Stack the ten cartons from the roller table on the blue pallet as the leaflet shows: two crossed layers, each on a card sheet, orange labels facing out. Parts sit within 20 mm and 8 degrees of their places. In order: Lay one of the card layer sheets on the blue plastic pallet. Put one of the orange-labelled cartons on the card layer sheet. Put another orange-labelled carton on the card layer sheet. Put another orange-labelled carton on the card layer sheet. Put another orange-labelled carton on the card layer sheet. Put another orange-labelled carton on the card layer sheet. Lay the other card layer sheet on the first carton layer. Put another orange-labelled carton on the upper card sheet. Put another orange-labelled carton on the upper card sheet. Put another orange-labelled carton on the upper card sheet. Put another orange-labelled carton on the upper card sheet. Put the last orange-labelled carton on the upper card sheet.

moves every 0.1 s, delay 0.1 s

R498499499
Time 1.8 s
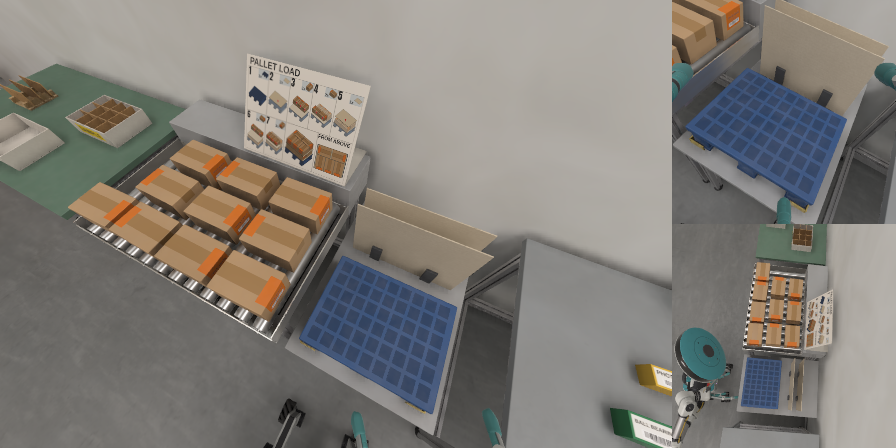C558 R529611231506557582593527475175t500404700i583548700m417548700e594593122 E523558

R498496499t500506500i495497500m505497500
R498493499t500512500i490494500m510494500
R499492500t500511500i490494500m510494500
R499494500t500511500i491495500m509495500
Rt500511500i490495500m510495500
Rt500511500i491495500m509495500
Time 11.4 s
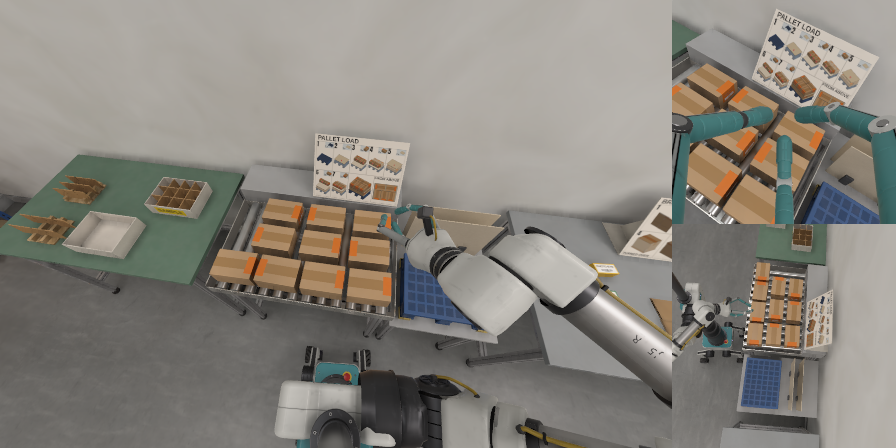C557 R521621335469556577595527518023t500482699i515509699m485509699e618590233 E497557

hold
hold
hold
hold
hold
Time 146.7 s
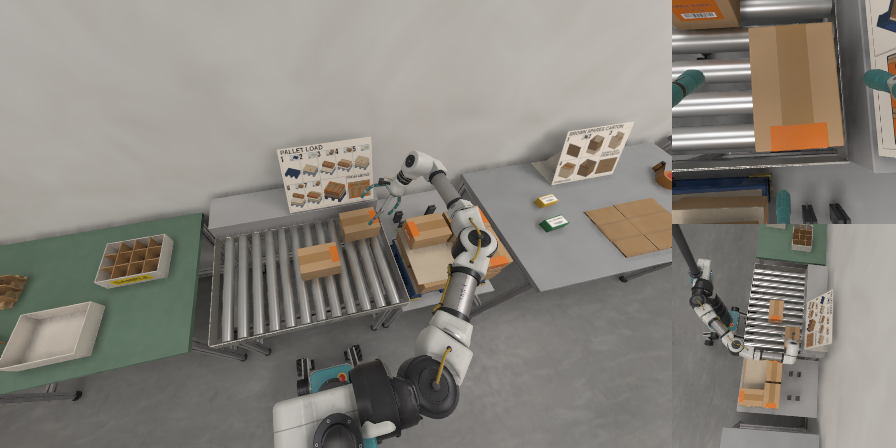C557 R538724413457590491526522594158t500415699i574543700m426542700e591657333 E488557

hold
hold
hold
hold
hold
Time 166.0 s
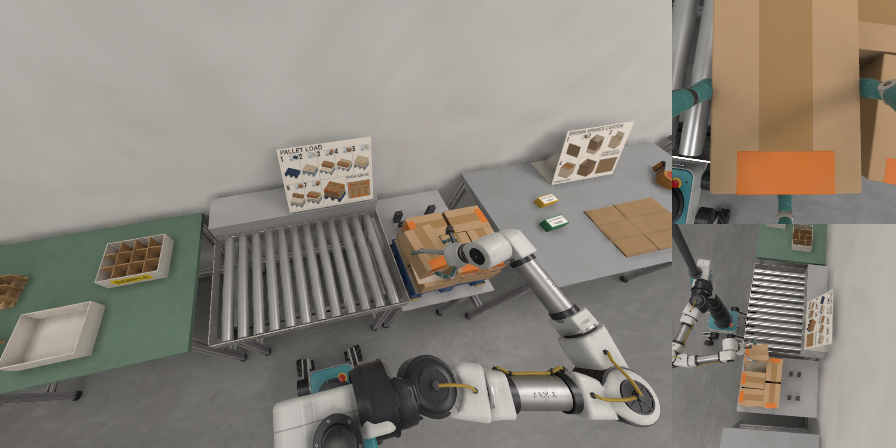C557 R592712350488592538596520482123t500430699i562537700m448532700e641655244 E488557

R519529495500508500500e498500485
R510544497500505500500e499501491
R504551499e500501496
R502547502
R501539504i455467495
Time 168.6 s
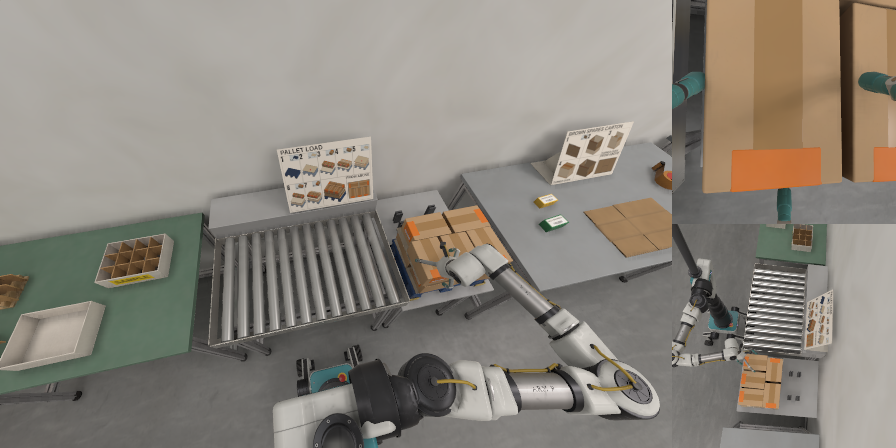C557 R604736353512589544597499475148t500418699i569540699m431540700e642655247 E488557

R502492500
R499492499t500503501
R499495499t500503501
Rt500503501
hold
Rt500503500
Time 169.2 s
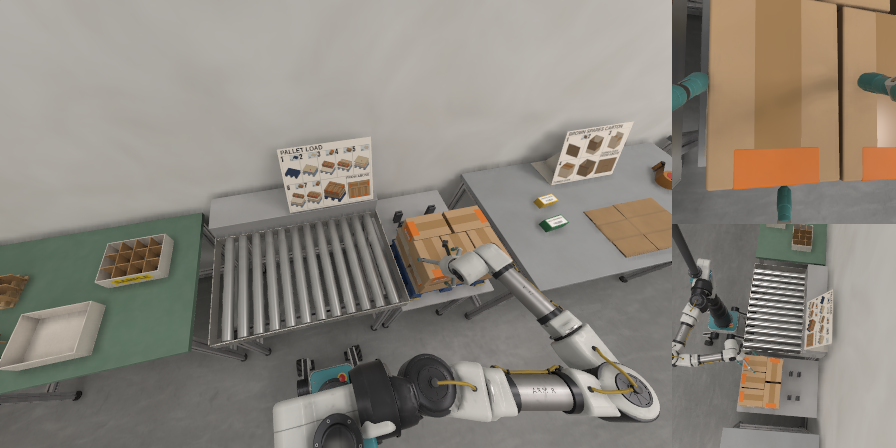C557 R604734353512589544597499475147t500420700i569540699m431540700e642655247 E488557

R499496499t500499500i503502500m496502499
R499486499t500495500i506503500m494503499
R499473498500500501500t500494501m495503500
R501457495t500496500
R504447489499500502500t500498499i501501500m498501500e499502482
R512448476499499504500t500493499i505503500m494503500e497505463
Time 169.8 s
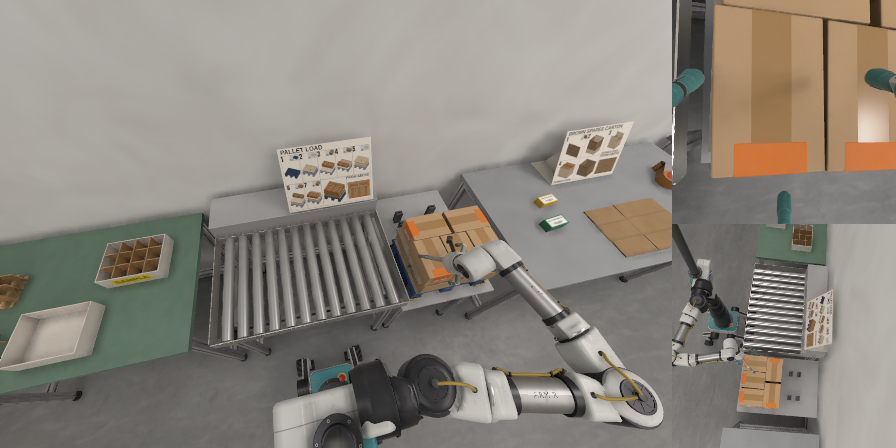C557 R605721352511589544597500475161t500413700i575543699m425544700e641655243 E488557

R521457462499499507500t500490500i508505500m492505500e492506445
R530469448499498509500e486508426
R534479440499498511500e479513421
R534484440499497511500e475514427
R532488444499498511500e474514439
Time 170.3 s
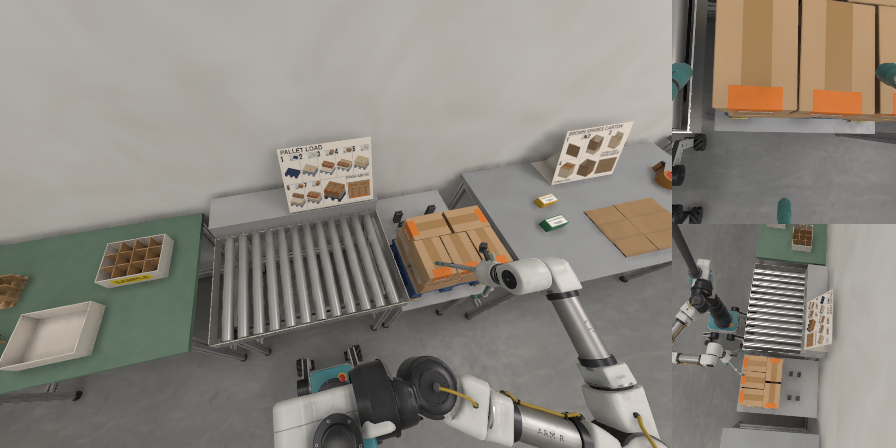C557 R617708331498590542597513477175t500403700i584548699m417549699e635659215 E488557

R525490456499498508500e479511457
R518492469499499506500e485508473
R509495483499499503500e493504488
hold
hold
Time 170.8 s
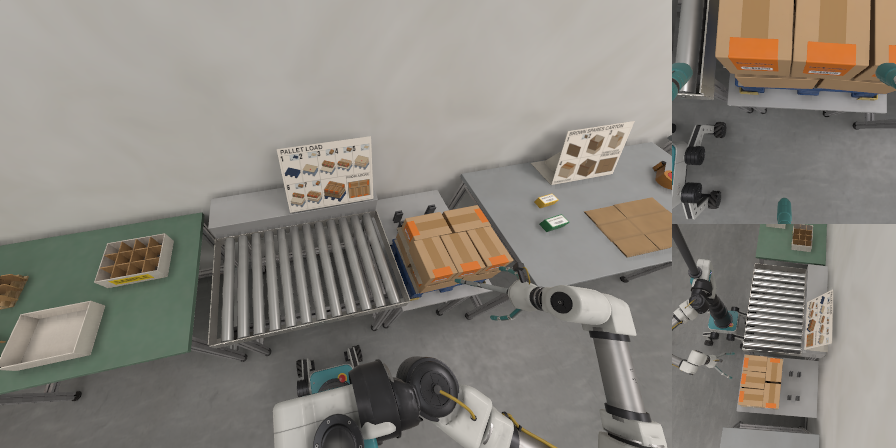C557 R624705318489590542596521479175t500403700i584548699m417549699e628662202 E488557

hold
R499499501
hold
hold
R499499501
R498499502
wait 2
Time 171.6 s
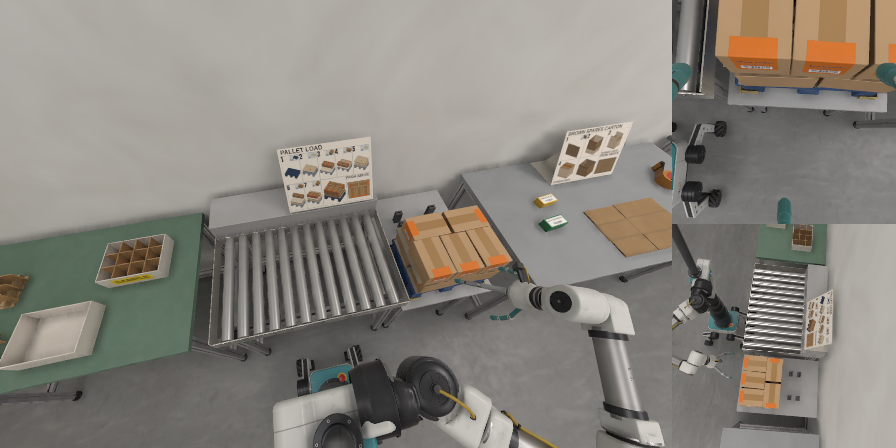C557 R624705319489590541596521479175t500403700i584548699m417549699e629662202 E488557

hold
hold
hold
hold
hold
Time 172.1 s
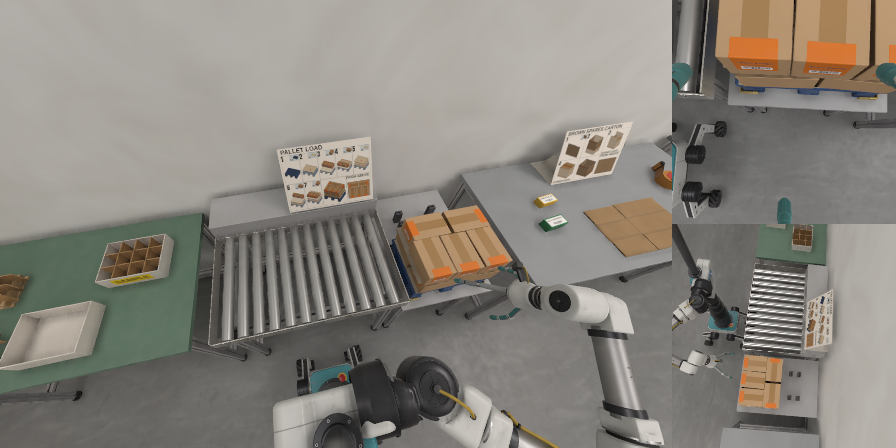C557 R624705319489590541596521479175t500403700i584548699m417549699e629662202 E488557

hold
hold
hold
hold
hold
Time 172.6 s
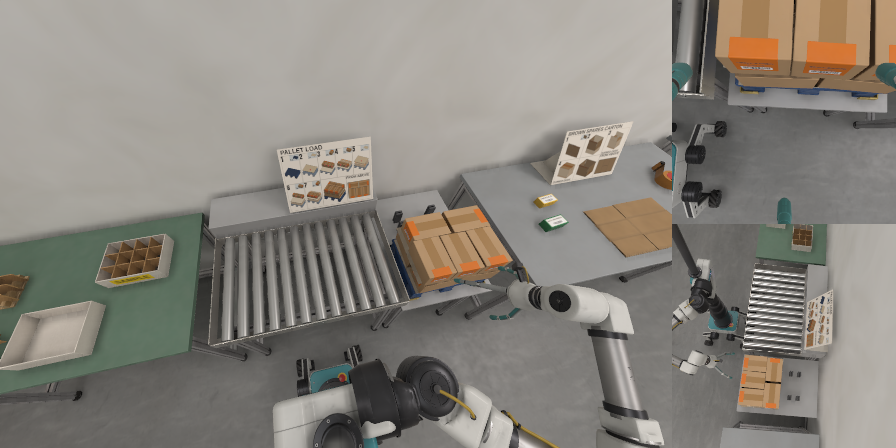C557 R624705319489590541596521479175t500403700i584548699m417549699e629662202 E488557

done
